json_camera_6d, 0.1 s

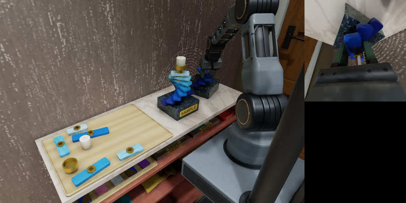R 295 -147 1094, -2 66 75, -100 3 -6, 43. Base. Camera 581, -1 -85 -53
{"arm": {"position": [0.295, -0.147, 1.094], "rotation": [0.059, 0.752, -0.657, -0.998, 0.028, -0.057], "gripper": 0.043}, "base": [0.000, 0.000, 0.000]}

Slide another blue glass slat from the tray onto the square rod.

{"arm": {"position": [0.293, -0.169, 1.069], "rotation": [0.076, 0.753, -0.653, -0.997, 0.038, -0.072], "gripper": 0.050}, "base": [0.000, 0.000, 0.000]}
